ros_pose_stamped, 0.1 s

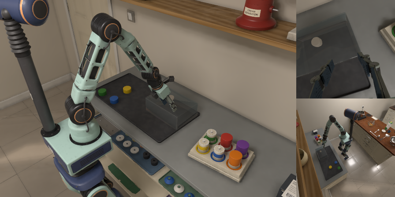R 518 -49 966, 42 -3 -91, -7 -100 0, 72. Base. Camera -310 -869 1865, 52 62 -59, 75 -66 -5
pose: {position: {x: 0.5180, y: -0.0488, z: 0.9662}, orientation: {x: 0.976, y: -0.035, z: 0.216, w: 0.009}}
gripper: {position: 0.0716}
base: {forward: 0.0000, left: 0.0000, turn_left: 0.000}

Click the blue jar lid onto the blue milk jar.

pose: {position: {x: 0.5062, y: 0.0119, z: 0.9614}, orientation: {x: 0.978, y: 0.024, z: 0.205, w: -0.006}}
base: {forward: 0.0000, left: -0.0001, turn_left: 0.000}
